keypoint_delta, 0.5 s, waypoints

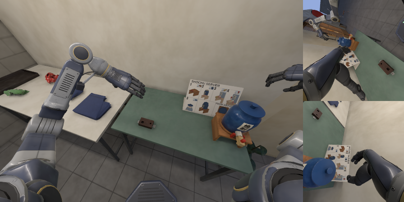R 590 295 375, 22 89 40, -78 -9 63, 49, tips 15 15 124, 24 79 125, 7 78 125, -10 40 66, -21 39 60. L -116 339 390, 17 89 42, -90 -3 43, 96, tips 15 32 111, 21 -125 112, 4 -126 112, -12 -126 109, -29 -120 89. Base. Camera 786, 0 72 69, 100 0 0

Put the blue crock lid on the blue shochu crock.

R501482499499499500499499500t500500500i500500500m500500500r500500499l500500500 L499500499t500499501i501500500m500500500r500500500l500499498 B500500500
